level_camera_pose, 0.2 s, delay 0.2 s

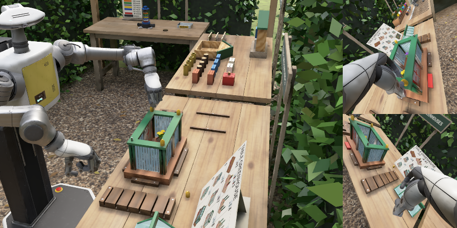R -290 686 849, 0 100 1, 97 0 25, 19, tips 16 26 122, 17 76 123, 7 47 80, -11 44 71. L -98 717 1391, 0 100 -1, -35 1 94, 6, tips 17 -34 122, 19 -67 124, 6 -46 80, -11 -43 71. Base. Camera 926, 0 48 88, 100 1 0
R428671462500600501597500525019t500500500i500500500m500500500r500500500 L476679598500600499465501594006t500500500i500500500m500500500r500500500 B500500500

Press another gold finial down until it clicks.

Rt500501500 L475680598500600499465501594001t501494501i501508500m500500501
